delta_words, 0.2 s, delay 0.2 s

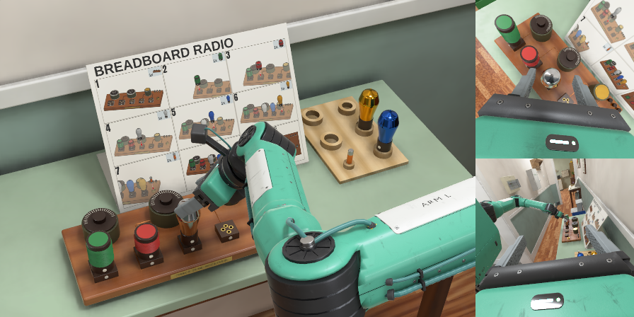R 592 621 1286, -85 7 -53, -52 9 85, 110. L -67 924 920, -58 77 27, 43 1 90, 68. Camera 1082, 1 67 74, 100 -1 0

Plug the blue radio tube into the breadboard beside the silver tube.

R away 1 L right 72 up 15 away 50 cw 10
